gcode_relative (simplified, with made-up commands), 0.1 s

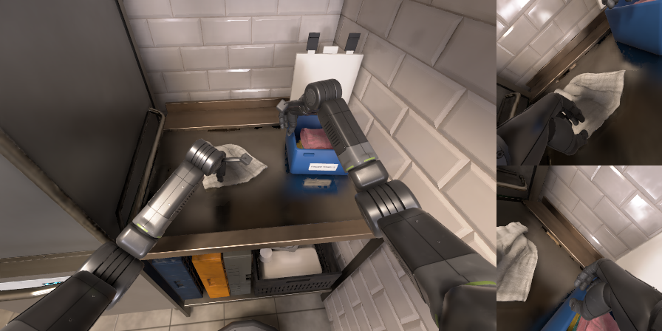R 676 -203 1022, 8 2 -100, 97 24 9, 22, tips 15 28 124, 21 65 125, 4 65 125, -13 66 122, -28 67 110. L 569 35 920, 2 0 -100, -100 9 -2, 15, tips 16 -33 123, 21 -62 125, 4 -64 125, -13 -66 122, -28 -68 109. Base. Head -6 46. Camera 74 -9 1476, 69 -7 -72, -10 -100 0

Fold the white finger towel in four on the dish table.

T1 G91 G1 X-2.7 Y11.6 Z-5.7 A0.0 B0.2 C2.2 S22.3
T2 G91 G1 X2.4 Y8.6 Z0.5 A-0.1 B-0.7 C1.2 S17.3
